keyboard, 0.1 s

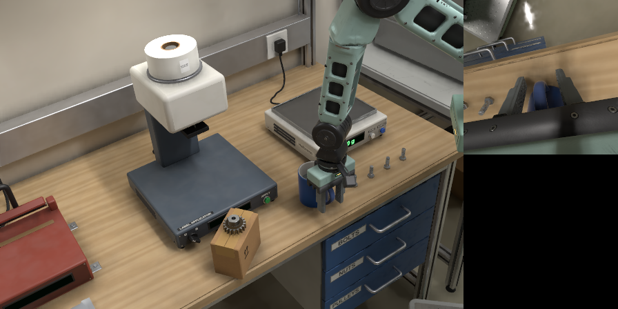R 157 915 974, 0 100 0, -84 0 -54, 48. Camera 950, -6 60 79, 100 10 0

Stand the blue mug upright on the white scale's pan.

> x40
